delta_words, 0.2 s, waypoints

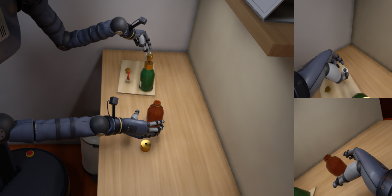R 92 784 793, 46 34 82, 87 0 -49, 96, tips 15 -8 124, 21 102 125, 4 102 125, -13 103 122, -28 102 104. L 83 706 1179, 55 83 -10, -22 3 -98, 16, tips 15 -26 124, 15 -71 125, 6 -43 74, -10 -40 66, -22 -39 59. Base. Camera 865, 7 65 76, 99 -11 0

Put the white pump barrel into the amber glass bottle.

R right 15 down 12 away 16 cw 1 close 10t500505500i500495500m500495500r500495500l500494503 L down 7 near 1 tipaway 0 close 8t501493499i501507499m500500499r500500499l500500499
